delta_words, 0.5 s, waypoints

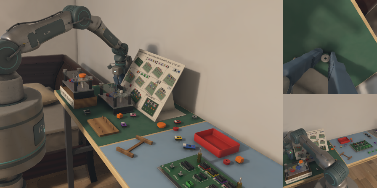R -99 551 1591, 5 100 8, 51 -9 86, 23. Base. Camera 1363, 2 35 94, 100 -5 0

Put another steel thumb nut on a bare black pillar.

R up 18 near 1 tipaway 0 close 9 B500500500
